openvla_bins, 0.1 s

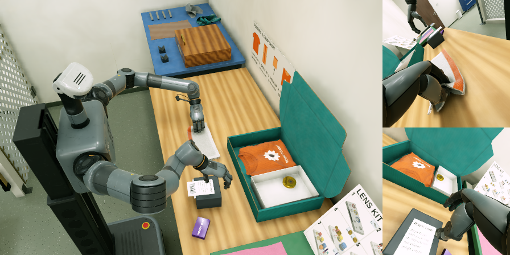R 104 220 1306, 5 72 69, 100 0 -7, 59, tips 17 9 123, 27 84 125, 6 85 125, -16 85 121. L 27 7 1728, 8 77 63, -20 -60 77, 0, tips 18 -44 120, 25 -62 124, 6 -60 124, -14 -57 121. Base. Camera 1214, -6 -72 -69

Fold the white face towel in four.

128 128 128 128 128 128 159 128 128 128 128 128 128 128 128 128 128 128 128 128 128 128 128 128 128 0 128 128 128 128 128 128 128 128 128 128 129 128 128 128 128
